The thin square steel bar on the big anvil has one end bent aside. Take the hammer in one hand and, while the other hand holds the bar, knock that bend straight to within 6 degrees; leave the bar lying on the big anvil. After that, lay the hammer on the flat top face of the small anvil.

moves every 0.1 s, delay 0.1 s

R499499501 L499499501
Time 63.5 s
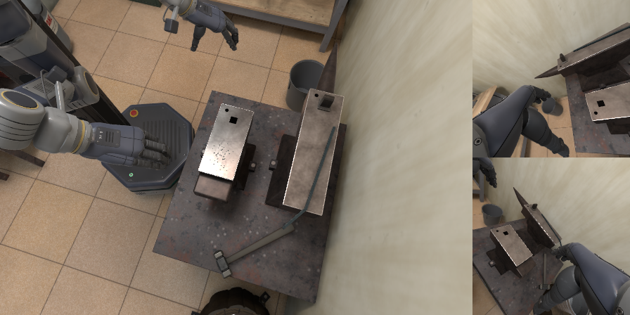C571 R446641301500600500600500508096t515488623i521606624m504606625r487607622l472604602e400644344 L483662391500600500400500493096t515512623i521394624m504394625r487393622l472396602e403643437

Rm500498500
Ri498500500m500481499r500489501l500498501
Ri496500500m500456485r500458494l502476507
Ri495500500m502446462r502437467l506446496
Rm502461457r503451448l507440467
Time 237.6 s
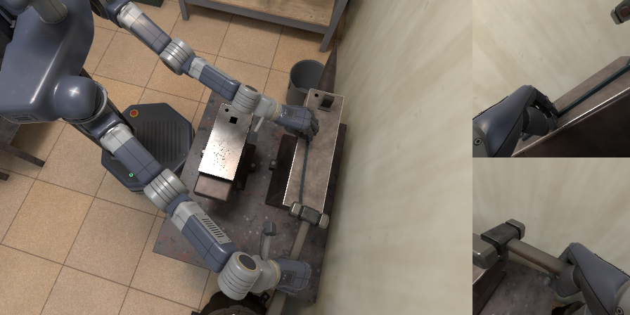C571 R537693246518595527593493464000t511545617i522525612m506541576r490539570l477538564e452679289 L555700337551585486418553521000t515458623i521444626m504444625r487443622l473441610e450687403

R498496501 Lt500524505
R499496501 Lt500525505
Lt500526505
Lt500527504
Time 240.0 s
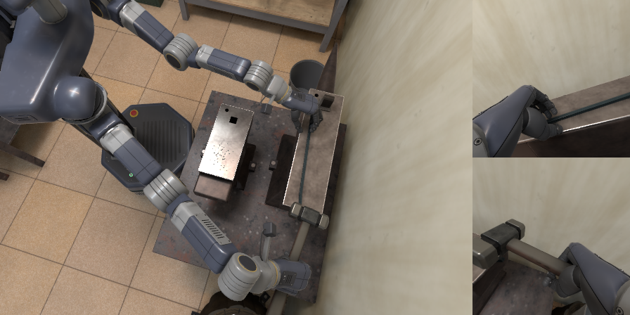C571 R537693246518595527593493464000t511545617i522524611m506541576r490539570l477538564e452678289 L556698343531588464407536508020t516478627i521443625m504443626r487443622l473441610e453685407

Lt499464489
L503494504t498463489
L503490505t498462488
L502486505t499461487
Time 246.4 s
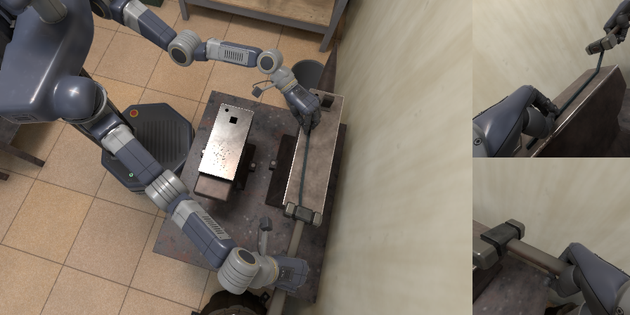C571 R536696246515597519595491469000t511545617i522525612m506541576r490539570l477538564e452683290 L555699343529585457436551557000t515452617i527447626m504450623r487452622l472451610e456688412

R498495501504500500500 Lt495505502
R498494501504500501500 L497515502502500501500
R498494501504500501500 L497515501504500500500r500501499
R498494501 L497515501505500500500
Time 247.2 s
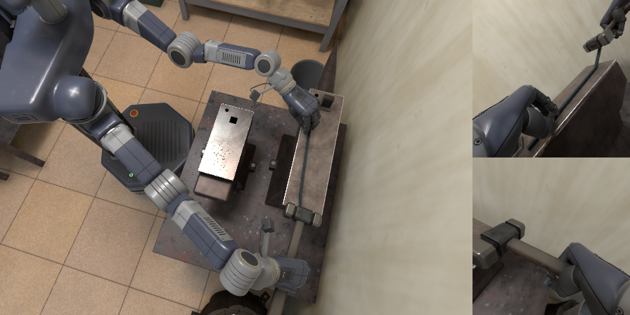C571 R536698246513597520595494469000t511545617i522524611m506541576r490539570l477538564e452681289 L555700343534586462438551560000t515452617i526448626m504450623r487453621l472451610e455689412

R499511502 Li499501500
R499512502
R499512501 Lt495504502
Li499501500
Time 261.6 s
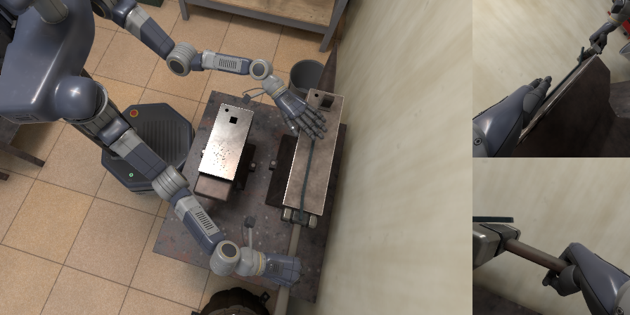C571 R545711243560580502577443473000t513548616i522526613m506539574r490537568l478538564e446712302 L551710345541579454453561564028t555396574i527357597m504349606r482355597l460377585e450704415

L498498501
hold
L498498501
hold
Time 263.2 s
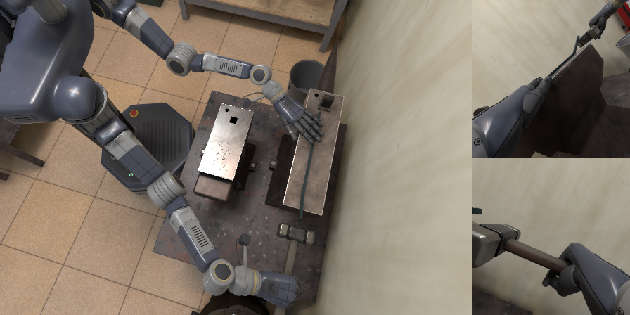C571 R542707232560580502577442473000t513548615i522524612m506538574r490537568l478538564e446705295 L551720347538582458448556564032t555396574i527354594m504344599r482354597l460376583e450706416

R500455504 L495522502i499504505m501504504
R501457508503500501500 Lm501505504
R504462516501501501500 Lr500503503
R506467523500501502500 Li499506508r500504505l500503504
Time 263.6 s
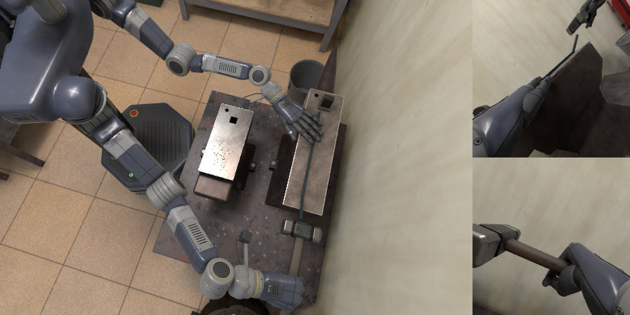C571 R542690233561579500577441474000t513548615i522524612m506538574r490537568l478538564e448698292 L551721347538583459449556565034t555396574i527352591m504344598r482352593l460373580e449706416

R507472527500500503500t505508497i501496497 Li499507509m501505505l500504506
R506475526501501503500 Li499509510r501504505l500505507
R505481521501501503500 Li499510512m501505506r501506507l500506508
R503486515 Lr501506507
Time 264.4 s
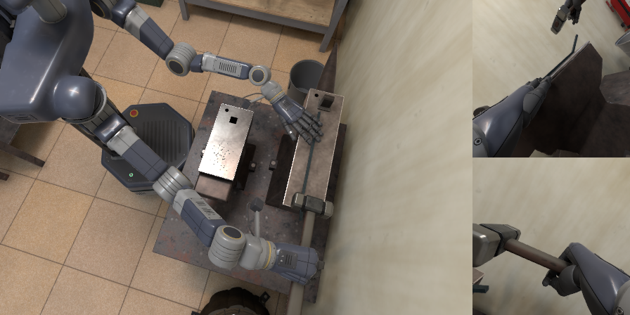C571 R547678247557582494579443477000t513549615i522525612m506538574r490537568l478538564e452697296 L551721347539582459449557565030t555396574i529357597m504346600r482354596l459374581e449706416

R498494502 Li496508508m502502503l501508510
R499461522517501501500 Lm502503504
R500415551534504503500 Li495507507m502504505r502506506l502509510
R499397562539505502500t505506498i502491493 Li495507507m502506506
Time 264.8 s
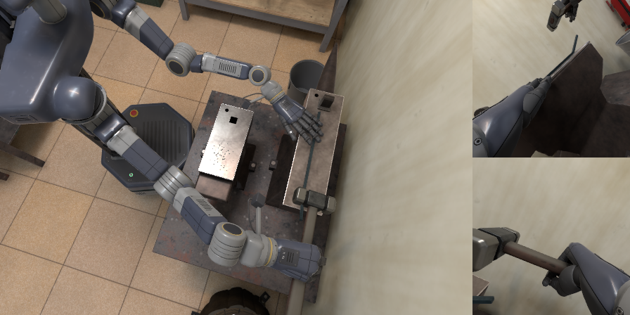C571 R547669253556583505579448468000t513548615i522525612m506538575r490537569l477538565e454695296 L551721347540582459450557565029t555396574i529358598m504347601r482356598l459375583e449706416

R497438539526503502500 Lm502505506r502504505
R498483509 Li494506506m502505506r501505506l502508509
Lr501504505l502509509
hold
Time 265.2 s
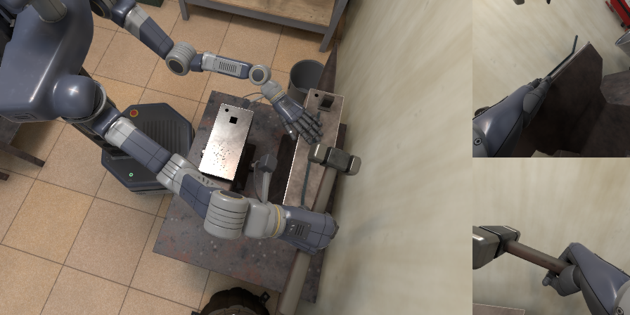C571 R547647268555580524579460453000t513548615i522526613m506538575r490537569l477538565e461677299 L551720347539582459450557565029t555396574i528358599m504347602r482356598l460376584e450706416

R498495502 Li494505505
Ll502510509
R499496501503500499500 L495524501i494504505r502504505
R500497500503499498500 L495526501504500508500i494504504m502505505r502504504
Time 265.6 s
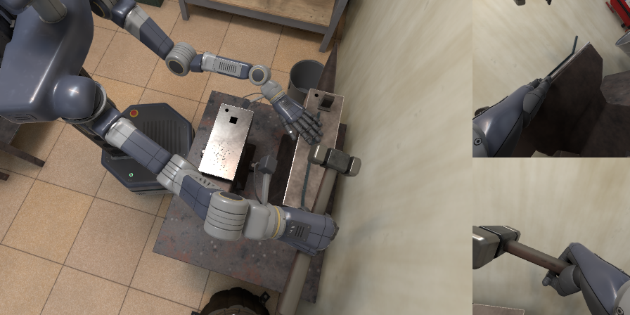C571 R547647268555580524579460453000t513548615i522526613m506538575r490537569l477538565e461677298 L551720347539582458450557565029t555396574i528359599m504347602r482355598l460377585e449706416

R502497499502498495500 L495529501504500509500i494503504r502505505l502509509
R503497499502497492500 L495531501504500509500i493504504l502508509
R505499499502495490500 L495531501504500509500i493504504
R507499499501493488500 Li493506506m502506507
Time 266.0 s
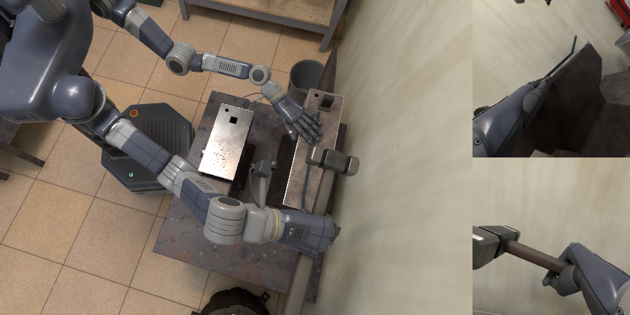C571 R548647267561575525576452457000t513548615i522526613m506538575r490537569l477538565e461680299 L551721348539582459450557565030t555396574i527357597m504345600r482354596l460375582e450706416

R507499499501494488500 Li493505504m502507508r501506507l502511512
R506498499502495489500 Li493504504l502512513
R504498499502496493500 Lm502508509l502513513
R502500499502498496500 Lr502507508l503513514
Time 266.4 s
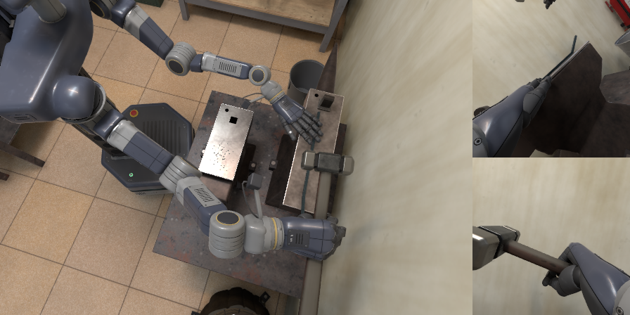C571 R551647266571564529570438466000t513548616i522525613m506538575r490537569l477538565e460685300 L551721348539582459450557565030t555396574i527357597m504345600r482354596l460375582e449706416

R493539475488504502500 Lm503508510l503514514
R482596443468511509500 Lr502507508
R473634428457515514500 L495531500m502508509
R469637436454515514500 Ll503514513
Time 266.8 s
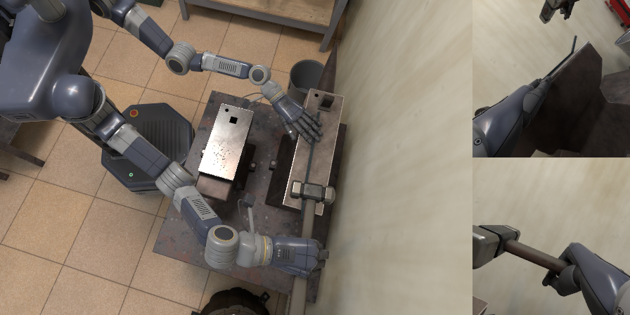C571 R546676248568573497572432482000t513548616i522525612m506538575r490537569l477538565e455697299 L551721348540582459450557565030t555396574i526357598m504344600r482355597l460376584e450706416

R482567472476508508500 Lm502510511r502507507
R508464516515496499500t504505499m500500497r500500497 Li495502501
R529388548541488492500m500501498l502500495 Lr501505505
R532355573552486489500t505508498m500501497l502500496 Li497501500m502510510
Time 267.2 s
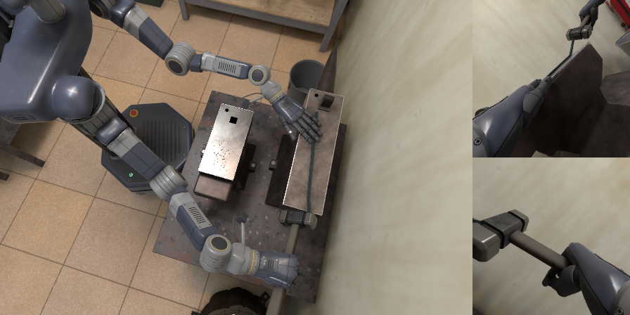C571 R543689242565574484573433490000t512546616i522525612m506537572r490537568l478538564e446712301 L551720347540582459450557565030t556396574i524359599m505345600r483357599l461378586e449706416

R522368574548487490500m501502495l502501496 Lm501510510r500504504l501512511
R509428541528492495500t505508497 Li498500500m501510509r500503504
R502481510 Li499500500m501511510r499503503l500511510
Li500500501r499504504
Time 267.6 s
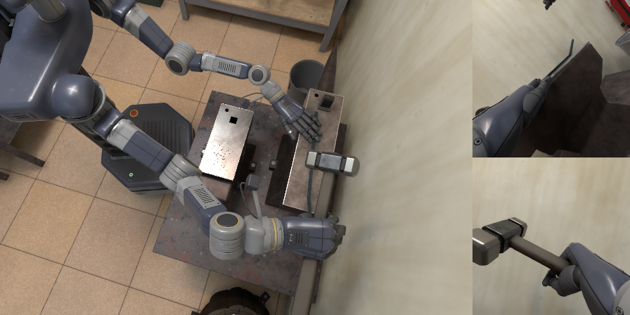C571 R552647267572563529569435468000t513547616i522525612m506537572r490536568l477537564e461686301 L551721348540582459450557565029t556396574i524358598m505346601r484355597l461377585e449706416

Ll500512511
Li501501502m501511509
hold
R501497501 Li502501502m501510509l500513512
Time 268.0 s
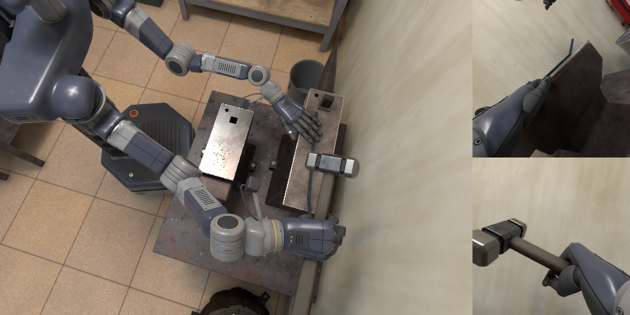C571 R552647266573562530569435467000t513547616i522525612m506537573r490536568l477537564e461686301 L551721348540582459450557565029t556396574i524357597m504347601r483355597l461377585e449707416

R502497501 Li502501501r499504505l499513512
Lm501510510
Li501502502m501509510
Li501501501m501510511r499505506
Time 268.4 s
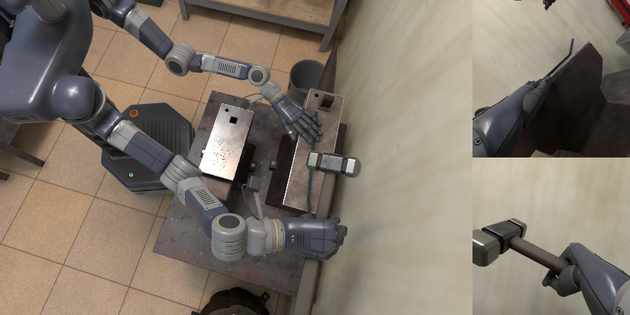C571 R552647267573562530569435468000t513547616i522525612m506537573r490536568l477537564e461686301 L551721347540582459450557565029t556396574i526357597m504348601r483354597l460377585e449706416

hold
R499497502504500502500 Li502501500r499505505
R499497505506499503500 Lm501511511r499506506
R498495509509496503500 Li502501499
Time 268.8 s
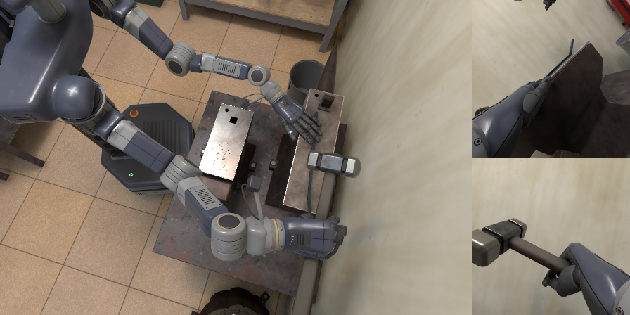C571 R552647267572562530569436467000t513547616i522525612m506537573r490536568l477537564e461686301 L551721347540582459450557565029t556396574i526357598m504347602r483355597l460377585e449706416

R497494514513494503500 Li502501499m501511512l499512511
R496492517515493504500 Li502501499
R496492520517492504500 Li502500498m501510511
R496492522518492504500 Li502500497
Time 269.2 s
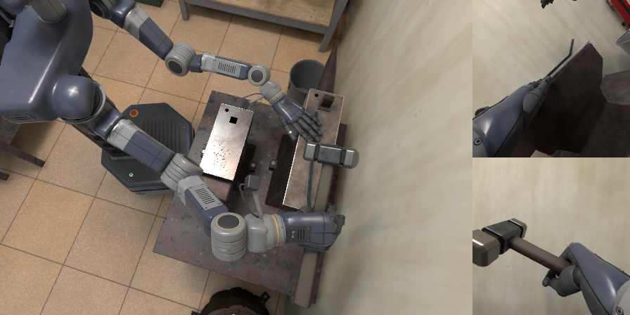C571 R551646274566559546575444464000t513547616i522525612m506537573r490536568l477537564e462684302 L551721347540582459450557565030t556396574i526357598m504346601r483356598l460378585e449706416

R496493522518491505500 Li503499496r498504504
R496493522518491505500 Li502498496m501510511
R496493521518491505500 Li499500500
R497494521518491505500 Li498502504m502510511r499504505
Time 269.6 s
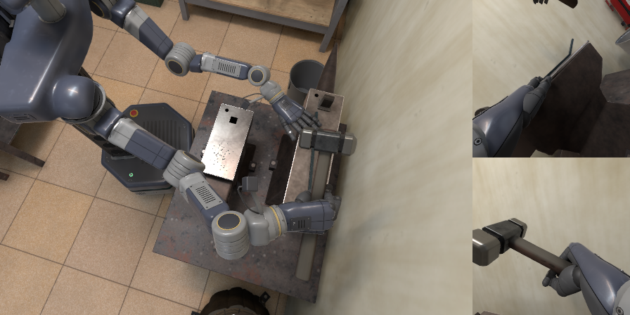C571 R548643284556548567582456463000t513547616i522525612m506537573r490536568l477537564e463683304 L551721348540582459450557565031t556396574i529355594m504345600r482356598l460377585e449707416

R497494521518491505500e501499502 Li498502503m502510511
R497495521517491506500e501500504 Li499500501r500504505
R497495521517491506500 Li500500501
R497494522517491505500 Li500500501
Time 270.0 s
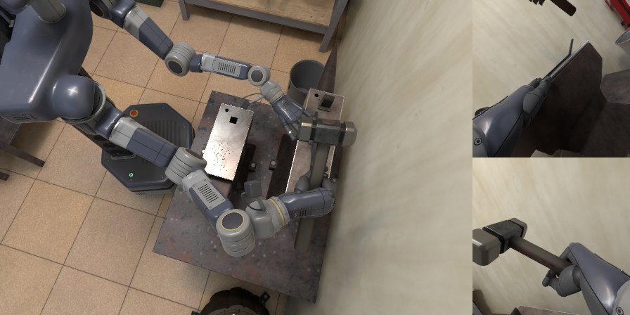C571 R546641294543532584589471465000t513547616i522525612m506537572r490536568l477537564e464683306 L551721348540582459450557565031t556396574i527356596m504345600r482354597l460377585e449706416

R497494523516491504500 Lm502511511r500505505
R497494523516491504500
R497495524515491505500 Li500503503r500505505
R497497522514491505500t504507498 Lm502513512
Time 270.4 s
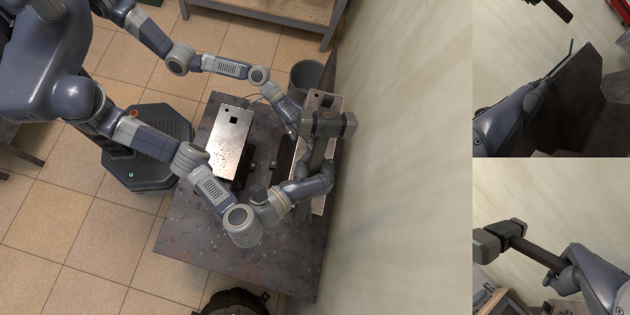C571 R544638305530511595595483472000t513547616i522524612m506538572r490536568l477537564e467685311 L551721348540582460450557565030t556396574i527356597m504346601r482355597l460377585e449706416

R498501520513492504500 Li500502501r500505505
R500506514512493503500 Li500499498
R502512508510495503500 Li500500499m502513512r500505505
R503517502508497502500 Lm502512512r500503505
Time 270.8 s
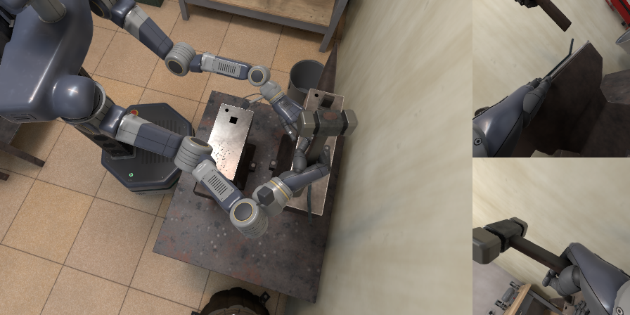C571 R543640312519492598598492481000t513547616i522525612m506538572r490536568l477537564e468689317 L551721347540582460450557565030t556396574i527356596m504347601r482356598l460377585e449706416

R505522499505497501500 Ll500511512
R505521497503498501500 Li500500501
R504516498501499501500 Lm502514513r500508508l500511511
R502508499 Lm502513512r500508509l500515514
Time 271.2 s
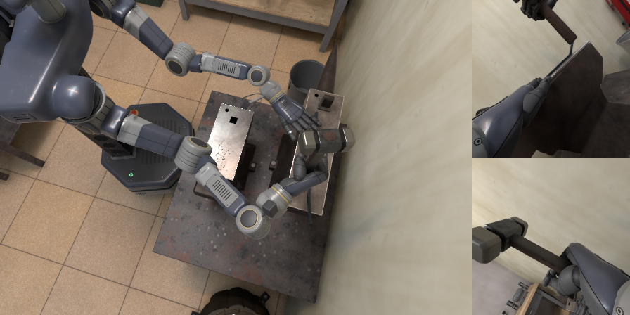C571 R545649311515482597599495483000t513547616i522525612m506538572r490536568l477537564e467694319 L551720348541582460450557565029t556396574i527356596m504348603r482354597l460377585e449707416

R501502501498500501500 Lr500505505l500512511
Lm502511510
Lm502510509l499510509
R501498502497500500500 Lm502509509r499504503l499510509
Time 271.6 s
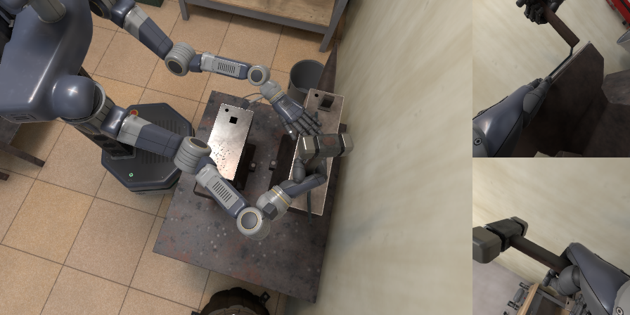C571 R545650310515481597599496484000t513547616i522525612m506538572r490536568l477537564e466695319 L551720347542582460450557565028t556396574i527357597m505350605r483356599l460378587e449706416

Lm502508508r499504502l499510508
Lm502507507
R502501501497500501500t503500501i501497498 Lm502507507r500504502
R502504500t503495503i500501502 Lr500505504
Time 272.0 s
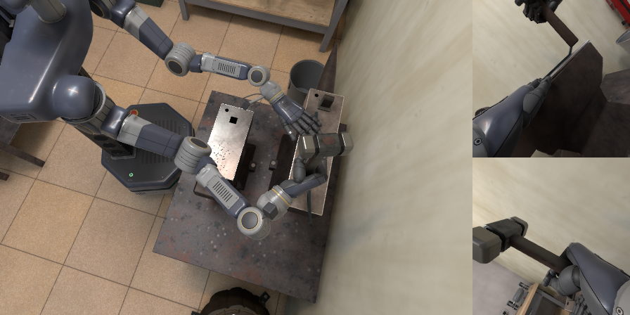C571 R545651311515482597599495484000t513547616i522525612m506538572r490536568l477537564e466695319 L551721348541582460450557565030t556396574i527356596m504346601r482357598l460377585e449707416

R503508500t502492504i499503503 Lm502511511r500503502
R503511500t502491504i499503502 Lm502511512r500503503
R503514500t503490504
R502516500t504490504i500503502 Lm502512513r500502503
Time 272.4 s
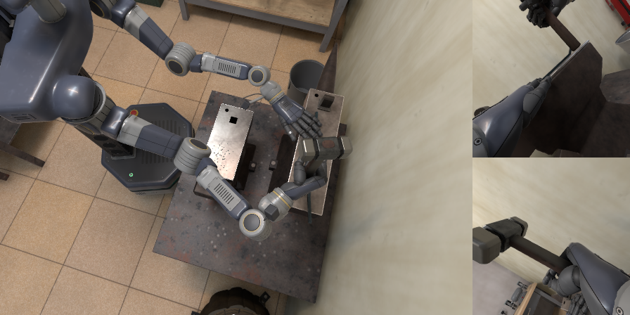C571 R546655310515482597599495484000t511543619i521528615m506538572r490536568l477537564e466696319 L551721348540582460450557565031t556396574i527356596m504345600r482357597l460377584e449706416

R501522500i499505503 Lr500503504
R503530500t505491503i499506504r500501495 Li500502502r500503504
R505538500i498508505 Lr500504505l500512512
R505540500t505493502m500501498l501501496 Lr500503504
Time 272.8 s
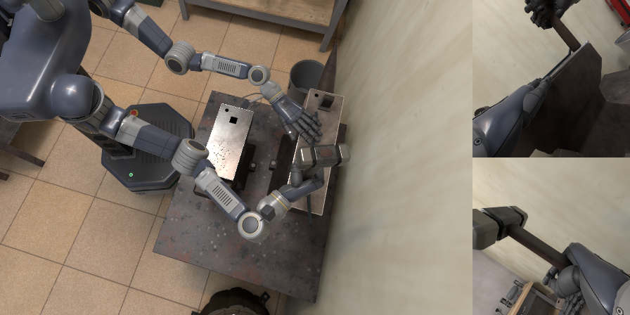C571 R545659309516487598598492483000t510541619i521528614m507539569r491537566l480538563e465697318 L550721348539583460449556565031t556396574i527356596m504345600r482356597l459377584e450705416

R505539501504499503500t505493503m500501498 Lm502513513r501504505l501513512
R505538501i498509505
R505539500t505492503m500501498 Lm502513513l501513512
R504540500 Lm502514513l501513512
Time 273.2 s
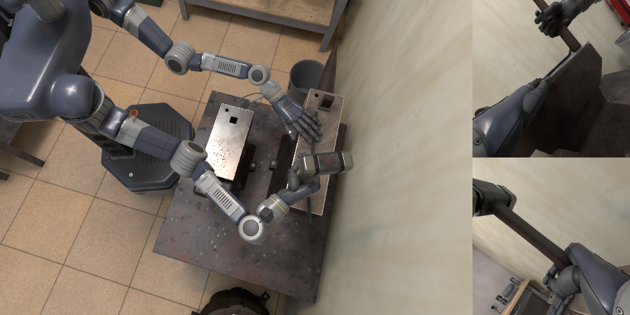C571 R546669309516489598598492483000t510541620i521528615m507540567r491537565l481538564e463701318 L550721348539583460449556565030t556396574i527357597m504346601r482356598l460378585e450705416

R504537500m500501498
R504535500 Lm503514513l501513512
R504531501 Lm503514513r501504505
R505527501 Lm503514514
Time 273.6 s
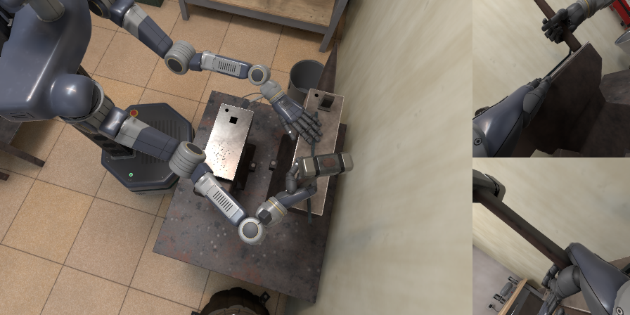C571 R545675308516490598598491483000t510541619i521528615m507541567r491537565l481538564e462703318 L550720348539583460449556566030t556396574i527357597m504346601r482356598l460378585e450705416

R505524501 Lr501503504
hold
hold
R505526501
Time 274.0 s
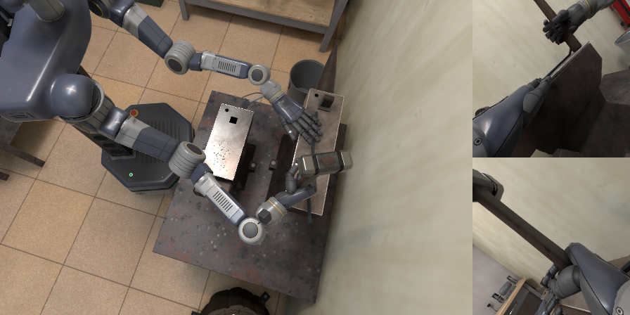C571 R545675308516491598598491483000t510541619i521528615m507541567r491537565l481538564e462703317 L550720348539583460449556566030t556396574i527357597m504346601r482355597l460378586e450705416

R505530501
R505534501 Li499500500
R505538501 Ll502512512
R505535500
